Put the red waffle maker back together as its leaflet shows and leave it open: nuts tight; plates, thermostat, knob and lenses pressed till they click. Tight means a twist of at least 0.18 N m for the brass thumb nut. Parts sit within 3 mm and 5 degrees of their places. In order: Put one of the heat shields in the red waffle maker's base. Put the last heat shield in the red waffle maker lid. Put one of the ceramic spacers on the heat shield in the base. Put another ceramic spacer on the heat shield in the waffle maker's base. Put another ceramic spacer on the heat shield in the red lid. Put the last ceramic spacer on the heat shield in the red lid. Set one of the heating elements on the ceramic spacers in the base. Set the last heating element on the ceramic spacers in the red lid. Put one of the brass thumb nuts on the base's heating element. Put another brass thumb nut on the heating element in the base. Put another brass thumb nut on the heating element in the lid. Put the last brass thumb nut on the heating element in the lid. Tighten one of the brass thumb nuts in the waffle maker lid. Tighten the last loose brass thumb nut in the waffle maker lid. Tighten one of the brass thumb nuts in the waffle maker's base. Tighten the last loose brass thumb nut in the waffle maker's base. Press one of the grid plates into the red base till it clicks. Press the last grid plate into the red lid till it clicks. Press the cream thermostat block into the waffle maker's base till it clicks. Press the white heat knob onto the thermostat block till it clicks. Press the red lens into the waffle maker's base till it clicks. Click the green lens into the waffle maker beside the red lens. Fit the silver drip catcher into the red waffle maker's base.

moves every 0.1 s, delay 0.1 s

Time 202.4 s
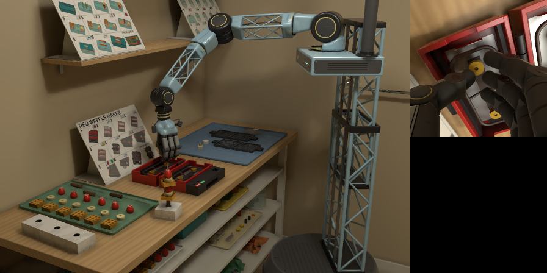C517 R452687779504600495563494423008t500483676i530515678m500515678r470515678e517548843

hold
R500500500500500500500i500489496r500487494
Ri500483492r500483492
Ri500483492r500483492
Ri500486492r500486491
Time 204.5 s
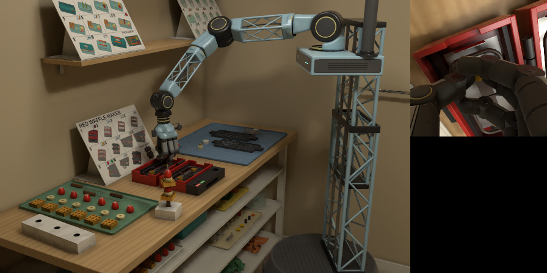C517 R451692780504600495561494421008t500483676i530484651m500515678r470484652e517552841

R501505500500526500500
R501505500500538500500m500501501e493479482
R501505500501546500500
R500505500501549500500
R500504501500548500500
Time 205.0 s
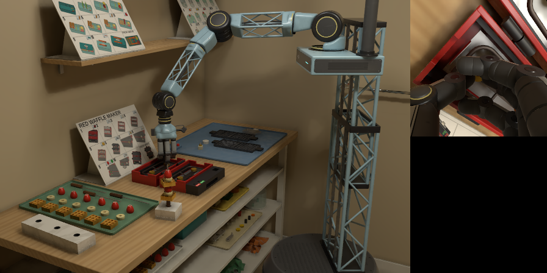C517 R451692779500600494507494400008t500483676i530484651m500514677r470484652e515542834

R500504501500547500500e491466449
R500504500501547500500
R499504500501550500500
R500504500501551500500
R500504501500550500500
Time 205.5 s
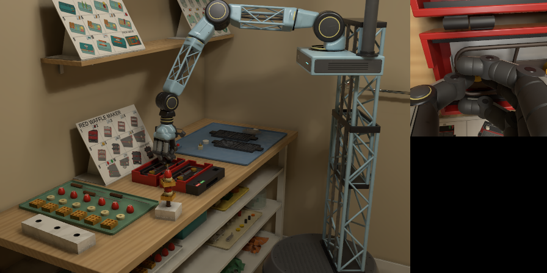C517 R451692779496600495431494428009t500482676i530484651m500515678r470484652e512529814

R500504500501550500500
R500504500501551500500
R500504500500552500500m500499500
R499504500500552500500
R499504500501551500500e502501468
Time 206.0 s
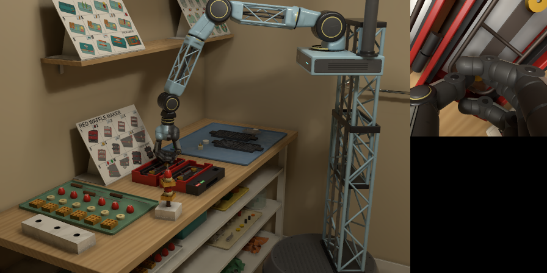C517 R452693780494600500401494509010t500482675i530484651m500515678r470484652e512525796

R499504499501551500500
R499504500501552501500
R499504500501552501500
R498504500501551500500
R498504500501551500500
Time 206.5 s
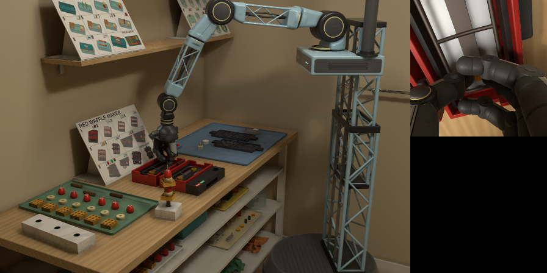C517 R452693779497600505445494584010t500482676i530484651m500515678r470484652e514526782

R498504500501552501500
R498504500501552501500
R498504501501552501500
R498504501501551500500m500498499e504510484
R499503501500551500500e503510486
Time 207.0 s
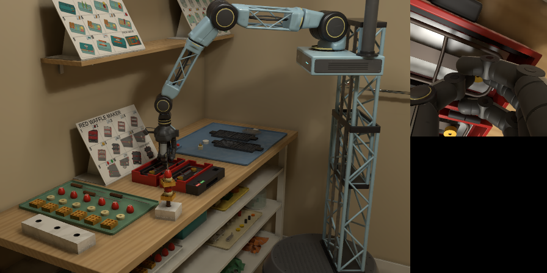C517 R452693779502600506532494595010t500482675i530484651m500516678r470484652e516530770

R499503501500552500500
R499503502501552500500
R499500501501541500500
R500493501500521500500
R500490501500506500500
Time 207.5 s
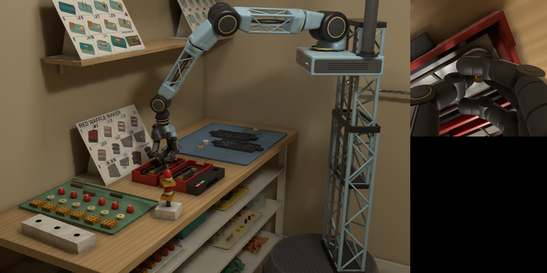C517 R451692779506600503590494543010t500483676i530484651m500516678r470484652e517532765

hold
hold
R500500500
hold
R500500500500494500500
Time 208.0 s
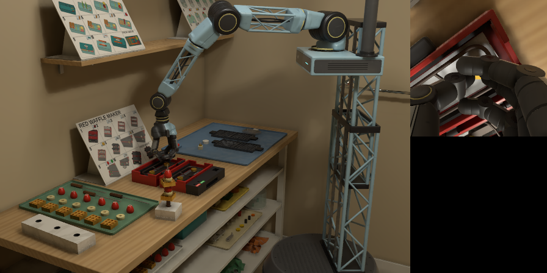C517 R451690780506600502591494541008t500483676i530484651m500514677r470484652e517530764

R501501499500482500500
R501501498500468500500e498494509
R501500499500457500500
R500500500500451500500
R501500500500449500500
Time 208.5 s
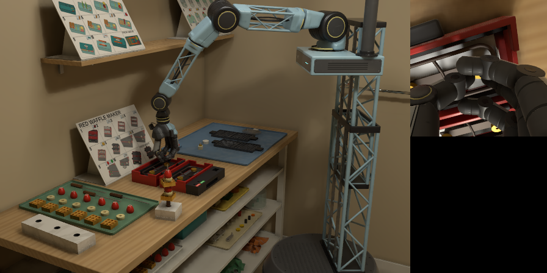C517 R452690779504600505561494579008t500483676i530484651m500514677r470484652e516528769

R501500500499449500500
R501500501499449500500
R501500501500449500500
R501500500500448500500
R500499499500448500500e496493528
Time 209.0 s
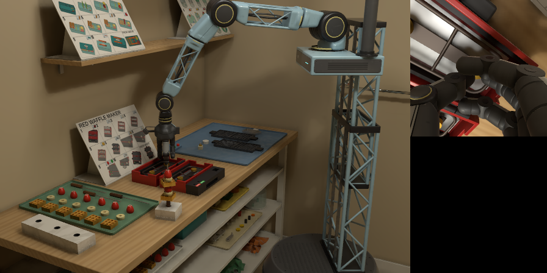C517 R452691779498600506474493596008t500483676i530484651m500514677r470484652e515524778

R500500501499449500500
R501500502499449499500
R501500501499449500500
R500500499499449500500
R501500500500449500500
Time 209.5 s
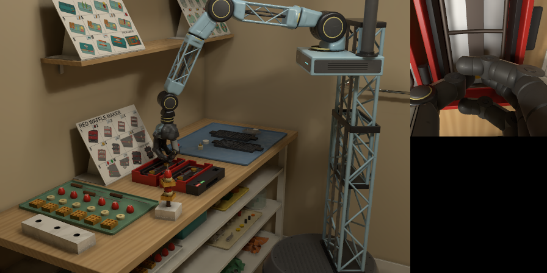C517 R452690779494600502408494538008t500483676i530484651m500514677r470484652e513523793

R500500501500449500500
R500500501499449499500
R500500501499450499500
R500500501499450500500
R501500500499451500500
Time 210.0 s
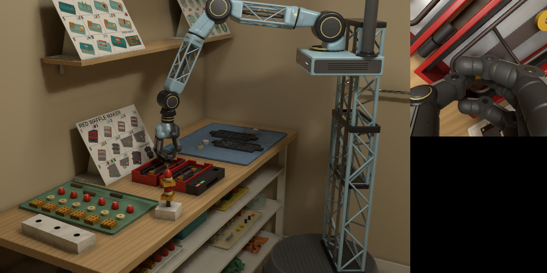C517 R452690779495600497413494450008t500483676i530484651m500514677r470484652e512526811

R500500500499452500500e502515537
R500501500499454500500
R500501500499455500500e503519532
R500500500500455500500
R500500500500455500500e503519523
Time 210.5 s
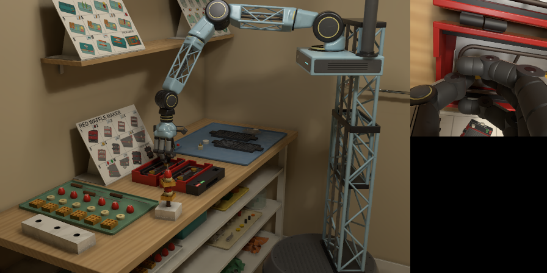C517 R452690779499600494479494402008t500483676i530484651m500514677r470484652e513534826

R500500500500455500500
R500501500499456500500
R500500499499456500500
R500500500500455500500e502515510
R500500500500455500500
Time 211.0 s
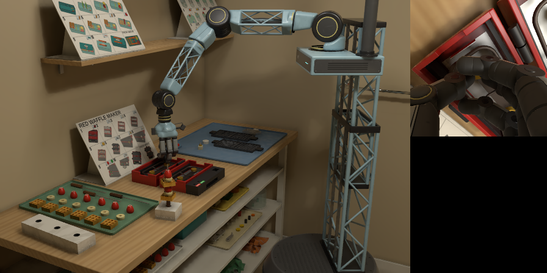C517 R452690779503600495555494417008t500483676i530484651m500514677r470484652e515542834

R500501500500455500500
R500500499500455500500
R501500499500455500500e501511503
R500500499500455500500
R500500500499454500500e502513506
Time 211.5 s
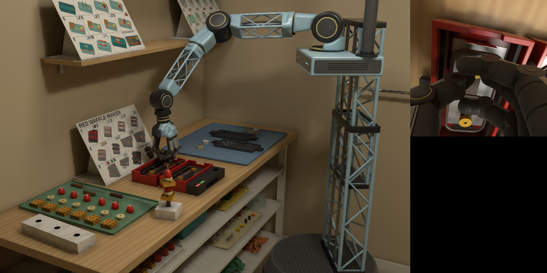C517 R452690779506600499598494482008t500483676i530484651m500514677r470484652e515547836

R501501499499454500500e507527518
R501501499500453500500e511537524
R500500501500460501500e508528517
R499500500500477501500
R500500499
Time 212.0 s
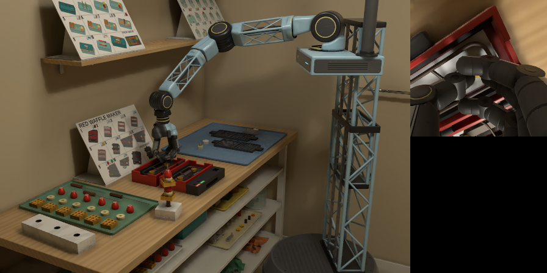C517 R452690779505600503584494555008t500483676i530484651m500514677r470484652e518559843

hold
hold
hold
R499503501
R498506503
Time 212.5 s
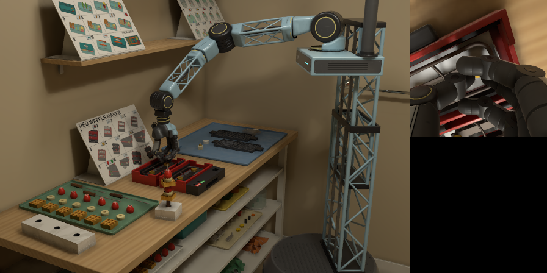C517 R452690779505600503582494556008t500483676i530484651m500514677r470484652e518559843

R499508503500503500500
R499507501500508500500
R500504500500517500500
R500504500500527500500
R501505500500538500500e494485489
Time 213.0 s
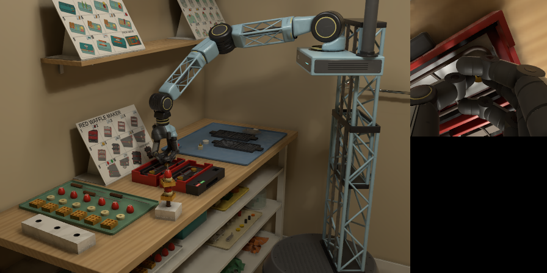C517 R451692780505600503591494542008t500483675i530484651m500514677r470484652e518560842

R501504500500546500500e488467475
R501504499501549500500e486457463
R500504500501550499500e487458457
R499504500500550500500e491469466
R499504500500549500500
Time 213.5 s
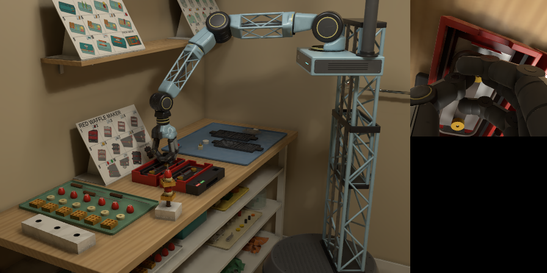C517 R451693780506600498593494463008t500483675i530484651m500515677r470484652e513541827

R500504500500549500500
R500504500500548500500
R500504499501549500500
R499504499501549500500
R499504499500550500500
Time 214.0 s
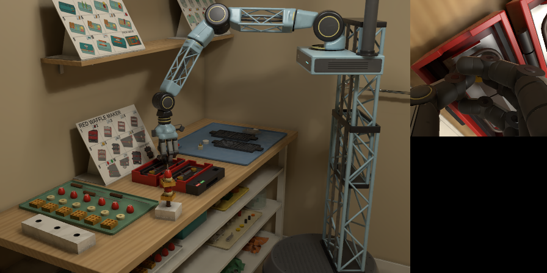C517 R452693780502600494533494406008t500483675i530484651m500515677r470484652e512534819

R499504500500551500500
R499504500500551500500
R499504500501551500500
R500504500501552500500
R499504500501553500500
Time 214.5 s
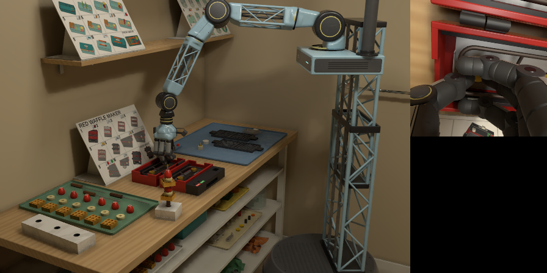C517 R452693779497600495447494415008t500483675i530484651m500514677r470484652e512527806

R499504500501554500500
R500504500501553500500
R500504500501553500500
R500504500501553501500
R500504500501553501500
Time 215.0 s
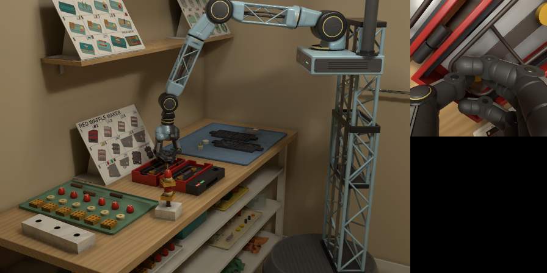C517 R452693779495600499400494492008t500482676i530484651m500514677r470484652e513525788

R500504500500553500500
R499504499500553500500
R499504500501553500500
R499504499501553500500
R499505499501553501500
